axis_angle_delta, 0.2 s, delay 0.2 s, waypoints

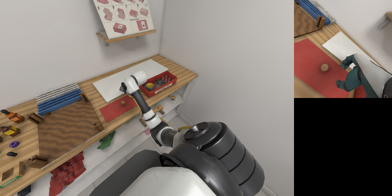R 531 -269 90, 2 0 -100, 100 9 2, 42, tips 15 18 125, 24 75 126, 6 76 126, -10 40 66, -22 39 60. Base. Camera 68 -54 608, 51 -43 -75, -63 -78 2

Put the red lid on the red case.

position: 0.1 5.1 -1.4; rotation: 0.00 0.22 0.98 3.5; gripper: 4.2; thumb: 0.0 0.0 0.0; index: 0.0 0.0 0.0; middle: 0.0 0.0 0.0; ring: 0.0 0.1 -0.1; little: 0.0 0.0 0.0
base: 0.0 0.0 0.0
